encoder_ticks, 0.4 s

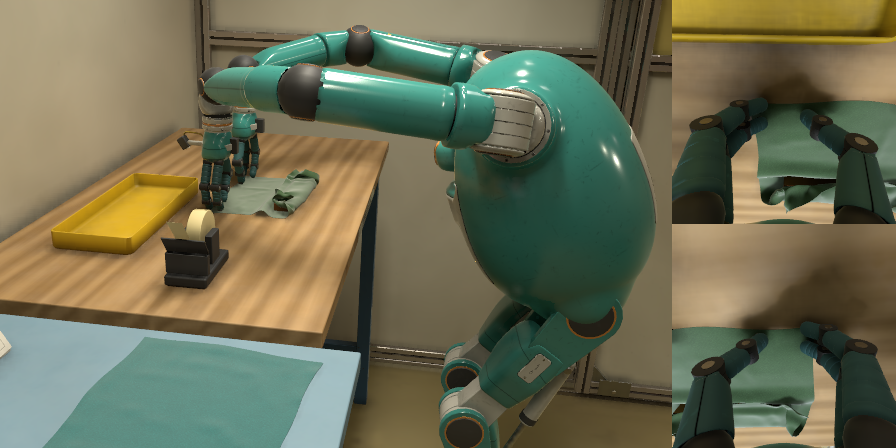R joints 120 40 -94 63 -73 79 -44, 622 -91 877, 1 0 -100, 0 -100 0, 34, tips 0 -26 146, 12 25 147, -12 25 147. L joints 118 41 -90 64 -77 82 -43, 621 93 877, 1 1 -100, -1 -100 -1, 35, tips 0 26 145, 12 -25 146, -12 -26 146. Torso joints 401. Base. Camera 147 1428 1364, 16 -92 -36, -98 -18 3
3412,2506,975,2767,1215,2952,1551,34,0,-26,146,12,25,147,-12,25,147,3387,2511,1025,2776,1171,2978,1554,35,0,26,145,12,-25,146,-12,-26,146,401,0,0,2048

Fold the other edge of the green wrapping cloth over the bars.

3413,2498,975,2762,1216,2953,1553,19,0,-18,146,12,17,147,-12,17,147,3388,2501,1025,2768,1172,2980,1556,23,0,20,145,12,-19,146,-12,-19,146,400,0,0,2048
